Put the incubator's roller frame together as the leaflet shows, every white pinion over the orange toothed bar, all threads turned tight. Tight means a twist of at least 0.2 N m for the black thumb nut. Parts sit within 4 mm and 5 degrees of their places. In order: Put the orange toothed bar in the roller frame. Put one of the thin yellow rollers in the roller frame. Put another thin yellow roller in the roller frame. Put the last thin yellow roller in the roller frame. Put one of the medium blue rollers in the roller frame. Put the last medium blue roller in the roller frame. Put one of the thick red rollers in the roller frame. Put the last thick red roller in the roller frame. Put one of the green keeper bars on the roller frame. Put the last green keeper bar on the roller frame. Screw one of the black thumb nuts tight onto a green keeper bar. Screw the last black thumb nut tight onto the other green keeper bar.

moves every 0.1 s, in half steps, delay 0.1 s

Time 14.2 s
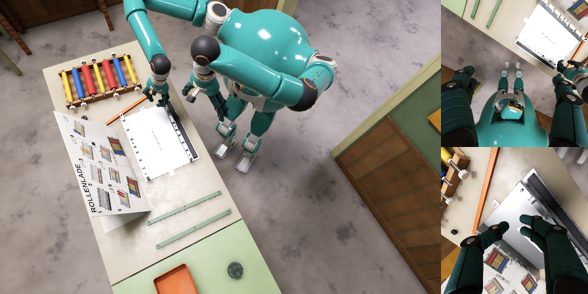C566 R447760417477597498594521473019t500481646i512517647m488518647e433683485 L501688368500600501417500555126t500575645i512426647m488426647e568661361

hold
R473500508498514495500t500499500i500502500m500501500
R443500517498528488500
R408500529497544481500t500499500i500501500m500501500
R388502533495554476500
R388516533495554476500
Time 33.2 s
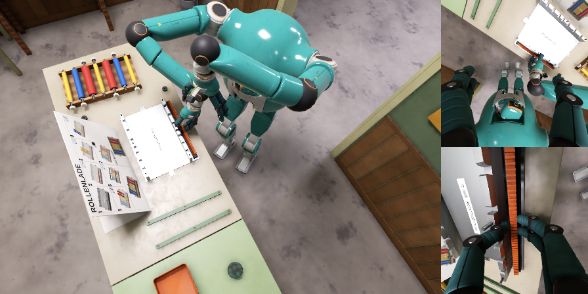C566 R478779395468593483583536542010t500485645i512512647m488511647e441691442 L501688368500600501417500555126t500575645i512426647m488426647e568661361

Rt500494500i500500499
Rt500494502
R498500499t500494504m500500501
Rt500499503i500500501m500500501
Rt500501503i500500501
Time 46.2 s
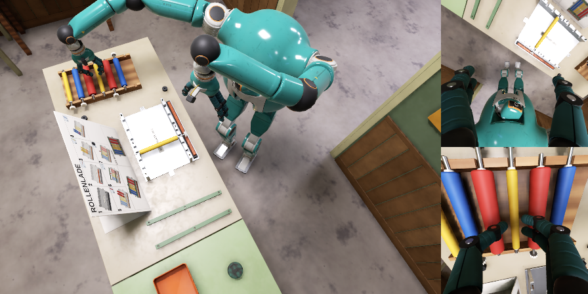C566 R372769461509599504592490538022t500480646i512519646m488519646e431693493 L502688368500600501417500555126t500575645i512426647m488426647e568661361

R503538499
R504542502
R504532502
R502518501
hold
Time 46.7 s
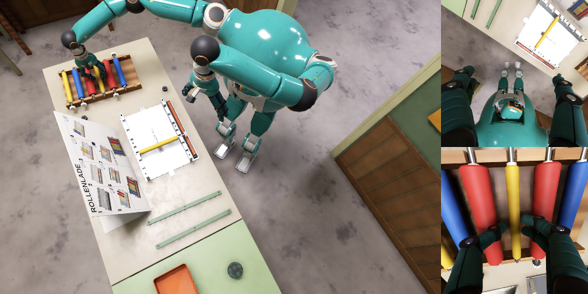C566 R373777461509599505592490538022t500480646i512519646m488519646e430696492 L501688368500600501417500555126t500575645i512426647m488426647e568661361

R500502500
hold
hold
hold
Rt500505500i500496500m500496500
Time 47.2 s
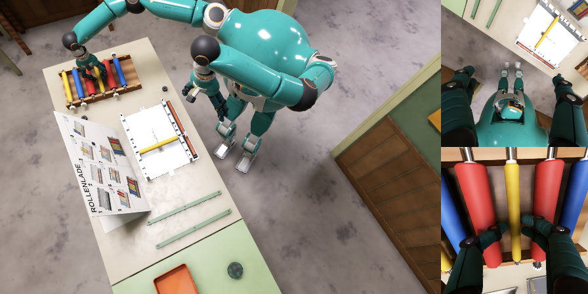C566 R373778461509599504592490538021t500481645i512519646m488519646e430697492 L502688368500600501417500555126t500575645i512426647m488426647e568661361

hold
Rt500505500
Rt500501500i500501500m500501500
Rt500508497i500495498m500495498
Rt500515493i500489496m500488496
Rt500520490i500484494m500484494
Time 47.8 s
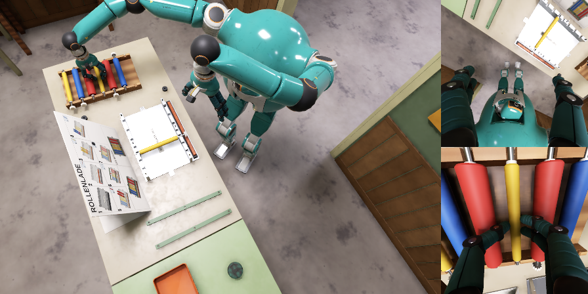C566 R373778461509599504592490538015t500485646i512517646m488517646e430697492 L501688368500600501417500555126t500575645i512426647m488426647e568661361

hold
Rt500519491i500484494m500484494
Rt500517492i500486495m500485495
Rt500513494i500489496m500489496
Rt500509497i500493498m500492498
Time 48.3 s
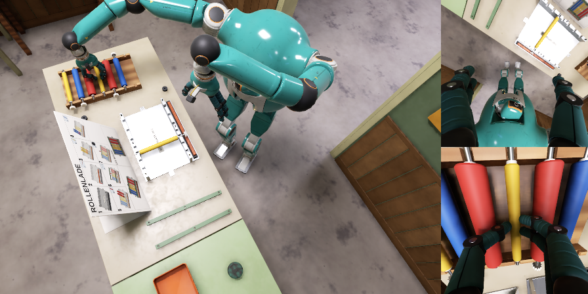C566 R373778461509599504592490538011t500487644i512515646m488515646e430697492 L502688368500600501417500555126t500575645i512426647m488426647e568661361

Rt500505499i500496499m500495499
R498486499t500503499i500497499m500497499
R496460498
R503432488499504497500t500504499m500496499
R517414470496512494500t500503499i500498500
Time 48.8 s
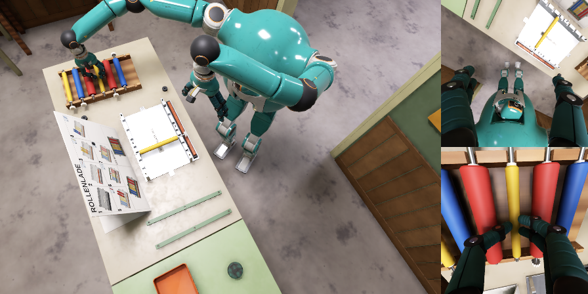C566 R372774461509599505592490538007t500489644i512513645m488513646e431695492 L501688368500600501417500555126t500575645i512426647m488426647e568661361

R542424446496526490500t500500501i500500501m500500501
R553462442496530488500t500501502i500498502m500498502
R532492466498518490500t500501502i500498501m500497501
Rt500503501i500496500m500496500
Rt500504500i500495500m500494500
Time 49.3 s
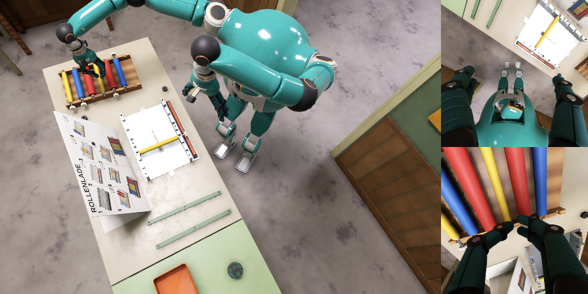C566 R381760450517599499596484522003t500491645i512512647m488511647e432690493 L502688368500600501417500555126t500575645i512426647m488426647e568661361

Ri500495500m500495500
Rt500498500i500500501m500501500
R491504511501494503500t500487500i500510500m500511500
R476512527502486505500t500486500i500512500m500513500
R463524541504478510500t500490500m500510500
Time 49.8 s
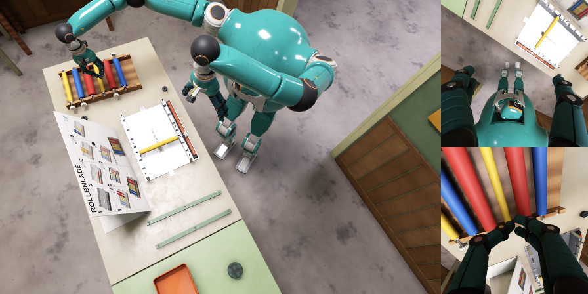C566 R380760451517599499596484523002t500490646i512509647m488509647e432690493 L502688368500600501417500555126t500575645i512426647m488426647e568661361

R458534549504474512500
R469536539503480508500
R486532518
R498522504501498503500
hold
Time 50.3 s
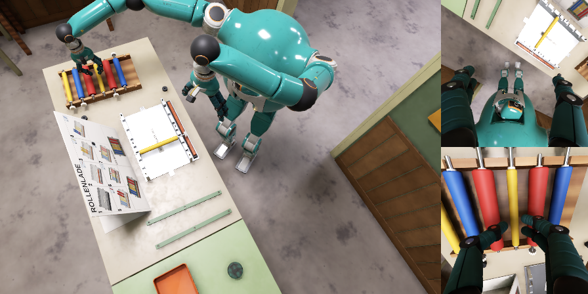C566 R372768461510599504592489539021t500480646i512519647m488519647e431694493 L501688368500600501417500555126t500575645i512426647m488426647e568661361

hold
hold
R500520500
R503540499
R504544500
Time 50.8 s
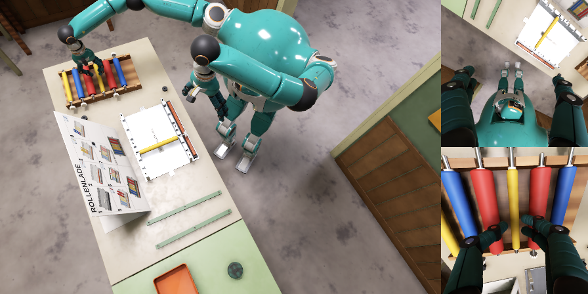C566 R372770461509600504592490539021t500480646i512519647m488519647e431694493 L502688368500600501417500555126t500575645i512426647m488426647e568661361

R504532502
R501518503
R500506500
hold
hold
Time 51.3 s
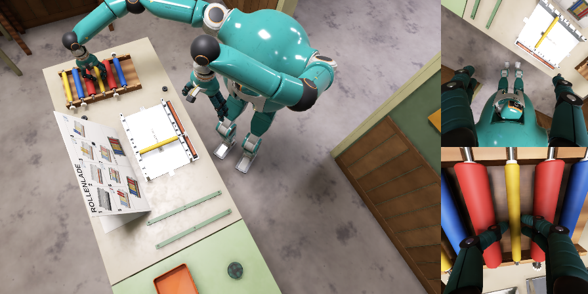C566 R373778461509599504592490539021t500481646i512519647m488519647e430697493 L502688368500600501417500555126t500575645i512426647m488426647e568661361

Rt500504500i500495500m500495500
Rt500505500
Rt500505500i500494500m500495500
Rt500501499i500498499m500498499
Rt500508496i500493497m500493497
Rt500516493i500487495m500487495
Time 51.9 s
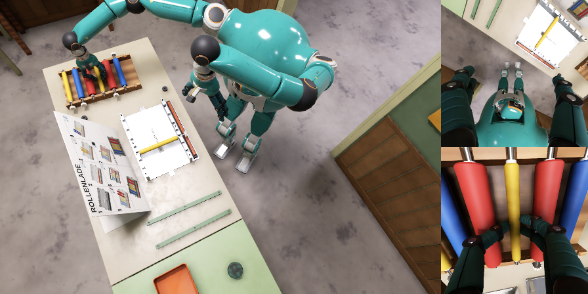C566 R373778461509599504592490539015t500483646i512516647m488516647e430697493 L502688368500600501417500555126t500575645i512426647m488426647e568661361

Rt500521490i500483493m500483493
hold
Ri500483493
Rt500519491
Rm500483493
R500496500
R498474499
R498446495500502500500
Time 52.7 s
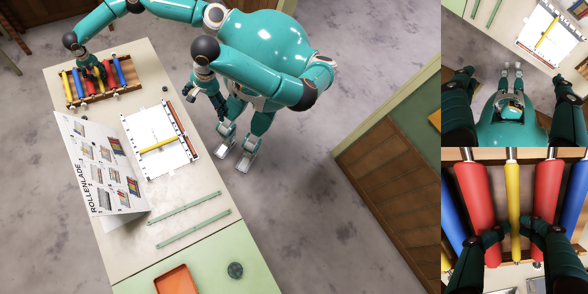C566 R373778461509599504592490539012t500486645i512515647m488515646e430697493 L501688368500600501417500555126t500575645i512426647m488426647e568661361

R509420480500510496500
R528412460498518490500
R556440434495532485500
R579478416492544482500
R590498410491550479500e502484501
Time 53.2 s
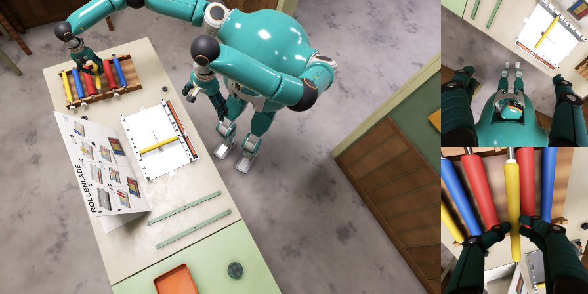C566 R379760452515599500595485526012t500486645i512515647m488515646e431691493 L502688368500600501417500555126t500575645i512426647m488426647e568660361

R591498408492550477500
R591498408492550477500
R593502407492552477500
R592502409491552479500
R592500409490550478500
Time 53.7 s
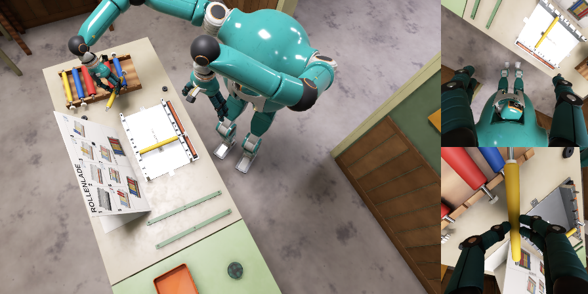C566 R403760427530594483593467483012t500486645i512515647m488515646e432688494 L501688368500600501417500555126t500575645i512426647m488426647e568661361

R592500409490550478500
R592502409491552479500
R593502407491552479500e499494487
R593502407490550478500e500490480
R590502410490550478500
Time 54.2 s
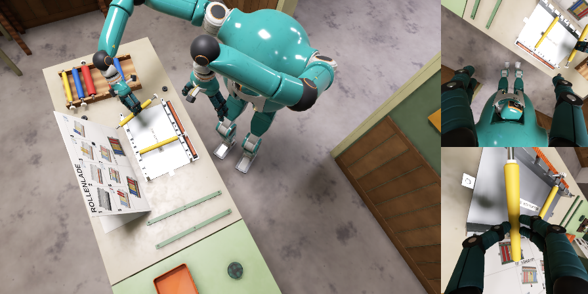C566 R428760402534585460568449448012t500486645i512515647m488515646e432687493 L501688368500600501417500556126t500575645i512426647m488426647e568661361

R586506413491548479500
R567526433494538484500
R545546456494524489500
R520550478495512496500
R507544494498504499500
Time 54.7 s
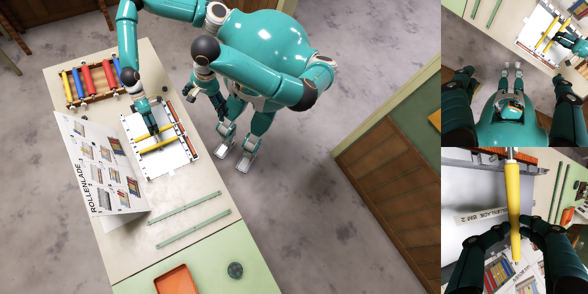C566 R448765382529577443537436432011t500486645i512515647m488515646e431687483 L502688368500600501417500555126t500575645i512426647m488426647e568661361

R500526500
hold
hold
hold
R500502500
R497508501
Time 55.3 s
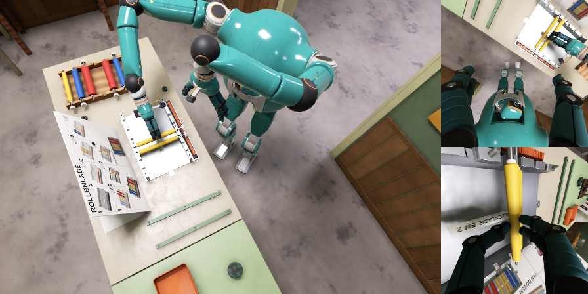C566 R449771381528576442535435432011t500486645i512515647m488515646e431690480 L501688368500600501417500556126t500575645i512426647m488426647e568661361

R497512501
R498510499
R500510500
R500512500
R500512500
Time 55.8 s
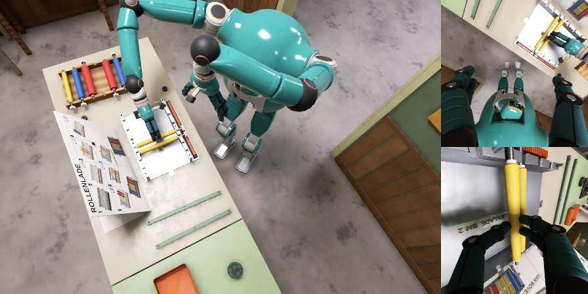C566 R448773381528576442535435432011t500486645i512515647m488515646e431691480 L501688368500600501417500555126t500575645i512426647m488426647e568661361

R500510500
R500508500
hold
hold
Rt500517492m500484493
